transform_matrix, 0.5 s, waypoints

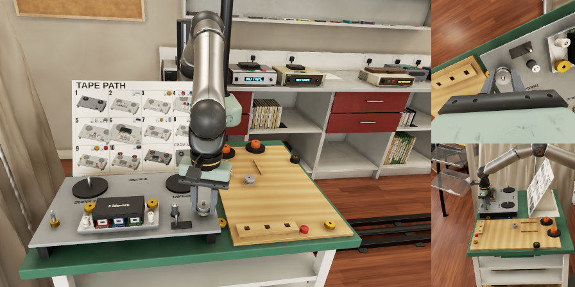R 715 -31 74, 0 0 -100, -31 -95 0, 32. Base. Camera 1234 -109 509, -88 17 -45, 16 99 5
matrix: 0.950 -0.312 0.003 0.715 -0.312 -0.950 -0.005 -0.031 0.004 0.004 -1.000 0.074; gripper: 0.032
base: 0.000 0.000 0.000

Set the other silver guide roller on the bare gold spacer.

matrix: 0.950 -0.312 0.003 0.715 -0.312 -0.950 -0.005 -0.030 0.004 0.004 -1.000 0.082; gripper: 0.047
